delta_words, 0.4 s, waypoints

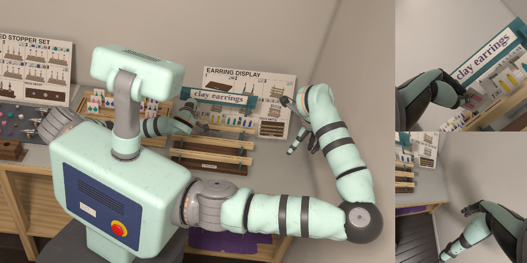R 369 667 731, -23 96 -13, 83 26 50, 81, tips 13 -10 103, 18 89 104, 3 90 105. L 83 860 1118, 16 80 58, -2 58 -81, 0, tips 13 -33 104, 18 -43 106, 4 -43 105. Base. Camera 1089, 7 65 76, 99 -11 0

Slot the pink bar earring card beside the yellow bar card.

R left 1 up 1 away 1 tipaway 0 L right 23 down 16 away 4 tipaway 0t501489496i499508497m500504498 B500499500
